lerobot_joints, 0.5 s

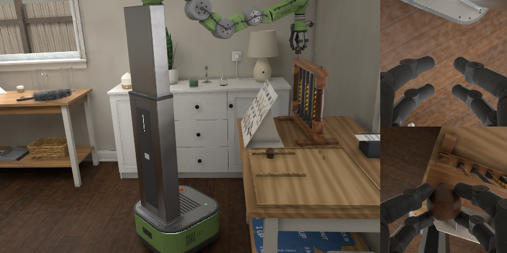R joints 22 52 44 13 126 140 -144, 636 -421 1188, 0 0 -100, -37 -93 0, 22, tips 19 -19 146, 18 20 146, -18 19 146, -18 -19 146. L joints 49 -15 1 56 144 68 144, 75 287 606, -36 -2 -93, -88 -33 34, 20, tips 18 18 146, 18 -18 146, -18 -18 146, -18 18 146. Torso joints 841. Base. Camera -1099 -1551 1402, 60 74 -31, 77 -64 -5
{"right_j1.pos": 21.9, "right_j2.pos": 51.5, "right_j3.pos": 44.3, "right_j4.pos": 13.2, "right_j5.pos": 126.4, "right_j6.pos": 139.7, "right_j7.pos": -144.0, "right_grip.pos": 18, "right_thumb_x.pos": 18.6, "right_thumb_y.pos": -18.6, "right_thumb_z.pos": 146.1, "right_index_x.pos": 18.4, "right_index_y.pos": 19.5, "right_index_z.pos": 146.1, "right_middle_x.pos": -18.4, "right_middle_y.pos": 19.3, "right_middle_z.pos": 146.2, "right_ring_x.pos": -18.4, "right_ring_y.pos": -18.9, "right_ring_z.pos": 146.2, "left_j1.pos": 48.8, "left_j2.pos": -15.2, "left_j3.pos": 0.9, "left_j4.pos": 55.9, "left_j5.pos": 143.9, "left_j6.pos": 67.7, "left_j7.pos": 143.6, "left_grip.pos": 16, "left_thumb_x.pos": 18.4, "left_thumb_y.pos": 18.2, "left_thumb_z.pos": 146.3, "left_index_x.pos": 18.4, "left_index_y.pos": -18.1, "left_index_z.pos": 146.4, "left_middle_x.pos": -18.4, "left_middle_y.pos": -18.4, "left_middle_z.pos": 146.5, "left_ring_x.pos": -18.4, "left_ring_y.pos": 18.4, "left_ring_z.pos": 146.5, "t1.pos": 840.8, "forward.pos": 0.0, "left.pos": 0.0, "turn_left.pos": 0.0}

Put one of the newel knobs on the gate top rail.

{"right_j1.pos": 21.9, "right_j2.pos": 50.3, "right_j3.pos": 43.4, "right_j4.pos": 14.7, "right_j5.pos": 127.4, "right_j6.pos": 138.3, "right_j7.pos": -142.9, "right_grip.pos": 5, "right_thumb_x.pos": 18.6, "right_thumb_y.pos": -15.1, "right_thumb_z.pos": 145.2, "right_index_x.pos": 18.4, "right_index_y.pos": 14.0, "right_index_z.pos": 144.2, "right_middle_x.pos": -18.4, "right_middle_y.pos": 13.9, "right_middle_z.pos": 144.7, "right_ring_x.pos": -18.4, "right_ring_y.pos": -13.4, "right_ring_z.pos": 144.2, "left_j1.pos": 48.8, "left_j2.pos": -15.2, "left_j3.pos": 0.9, "left_j4.pos": 55.9, "left_j5.pos": 143.9, "left_j6.pos": 67.7, "left_j7.pos": 143.6, "left_grip.pos": 16, "left_thumb_x.pos": 18.4, "left_thumb_y.pos": 18.4, "left_thumb_z.pos": 146.4, "left_index_x.pos": 18.4, "left_index_y.pos": -18.4, "left_index_z.pos": 146.4, "left_middle_x.pos": -18.4, "left_middle_y.pos": -18.7, "left_middle_z.pos": 146.6, "left_ring_x.pos": -18.4, "left_ring_y.pos": 18.6, "left_ring_z.pos": 146.6, "t1.pos": 840.8, "forward.pos": -0.1, "left.pos": -0.1, "turn_left.pos": 0.0}
